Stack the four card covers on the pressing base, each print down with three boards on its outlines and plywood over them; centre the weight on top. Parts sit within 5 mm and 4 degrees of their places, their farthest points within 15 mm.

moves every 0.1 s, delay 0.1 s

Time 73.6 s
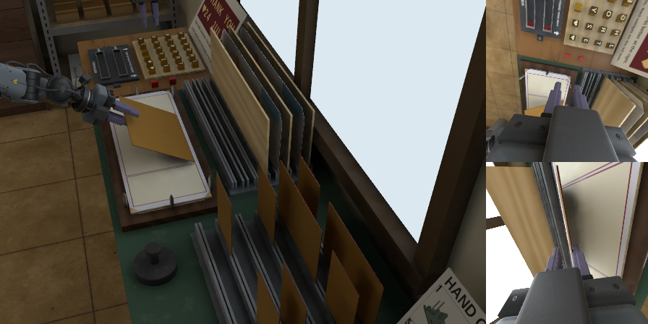C540 R429724570578557525446582482024e344637503 L431696655500600500595500531024e344629644

R486520496
R484525495
R486527496
R489525496
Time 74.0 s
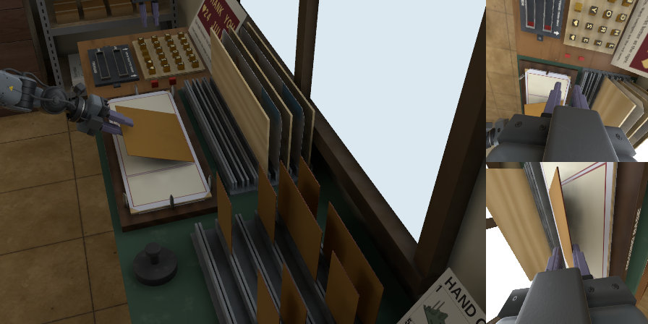C540 R424732568578557525446582482024e342638507 L431696655500600500595500531024e344629644

R490519497
R490512497
R489503496
R488495495e494498487
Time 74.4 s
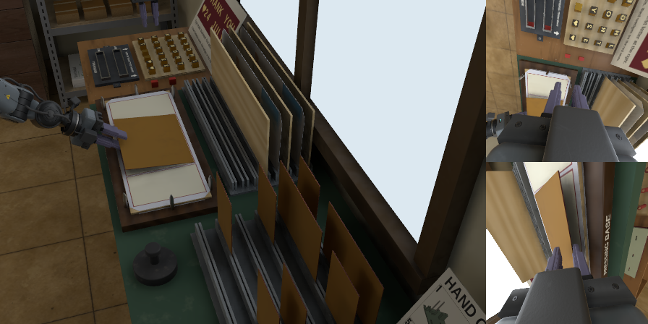C540 R419741567578557525446582482024e340639513 L431696655500600500595500531024e344629644

R490481496e492495475
R494469498500501501500e491492469
R502467502499500505500
R512470507498500509500
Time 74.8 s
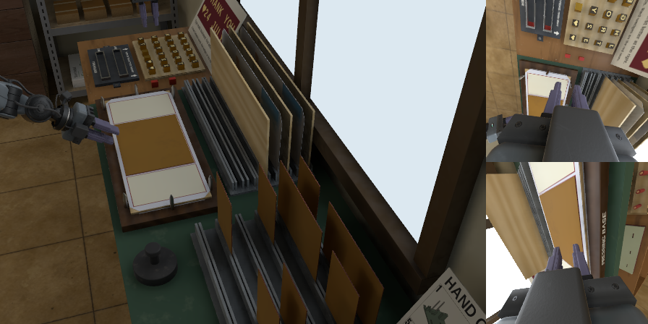C540 R415733565578558524445581482024e337637504 L431696655500600500595500531024e344629644

R521475510496500512500
R525479513495500515500
R527480514495500517500
R527480514495500518500
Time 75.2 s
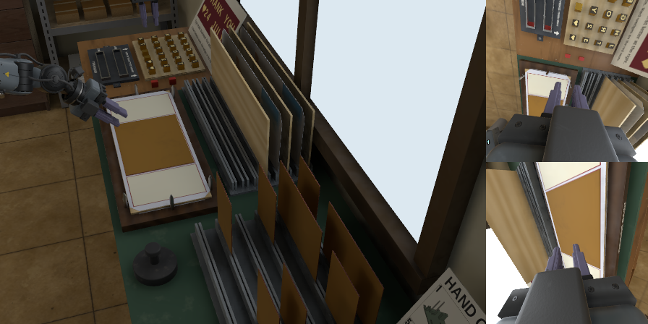C540 R422722569566572521431569478024e342635497 L431697655500600500595500531024e344629644

R526481514494499518500e525503515
R526480513494500518500e523505525
R527479513494500518500
R526480513495500518500
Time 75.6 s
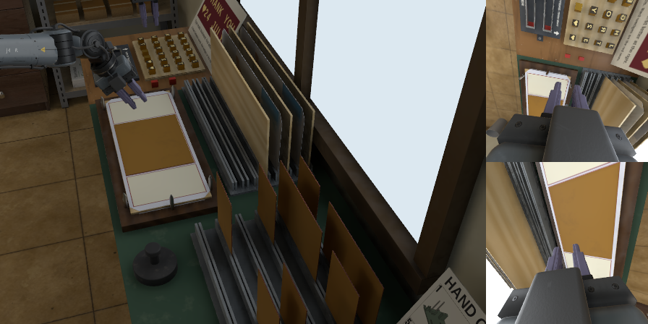C540 R434713575544589514416546473024e352636504 L431696655500600500595500531024e344629644

R525480513495500517500
R524479513494500517500
R524479513495500517500
R521481512495500516500
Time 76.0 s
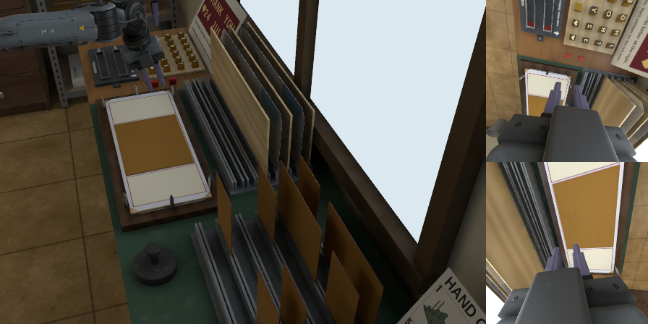C540 R446703581519598506407520470024e363637527 L431697655500600500595500531024e344629644

R515486509496499512500
R510490506498499507500
R504496502499500504500
hold
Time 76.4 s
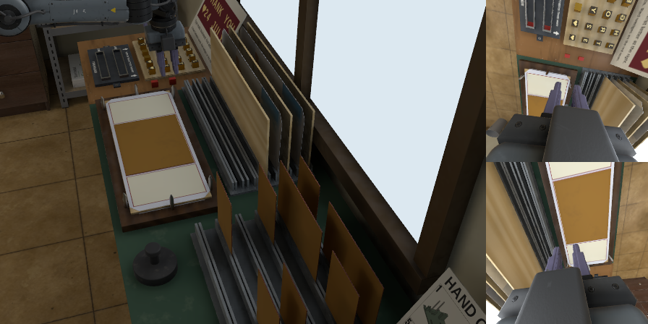C540 R453697586501600501405501469024e375631542 L431696655500600500595500531024e344629644

R500500500
hold
B500499500
B500496500
B500491500
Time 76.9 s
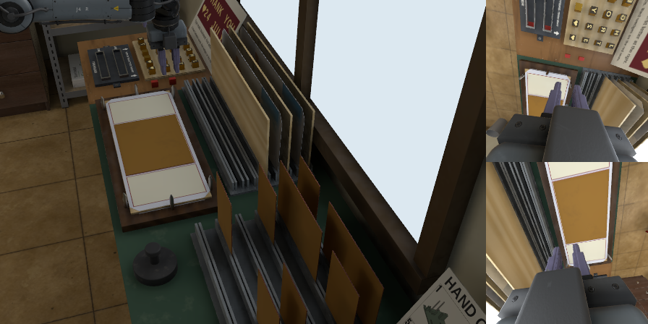C540 R453696586500600500405500469024e376631542 L431696655500600500595500531024e344629644

B501485500
B501479500
B501472500
B501466500
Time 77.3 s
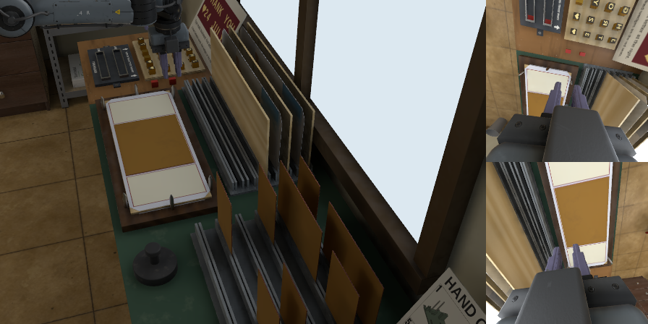C540 R455697580500600500405500469024e378631537 L433696649500600500595500531024e346629638

B501461500
B501457500
B501452500
B501447500
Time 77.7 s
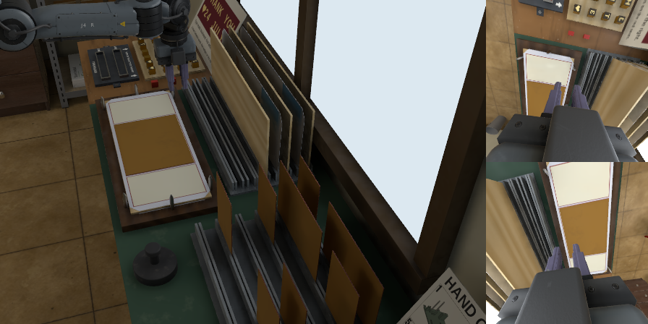C540 R461697564500600500405500469024e384631521 L439696633500600500595500531024e352629622

B501443500
B502439499
B502436499
B502434500
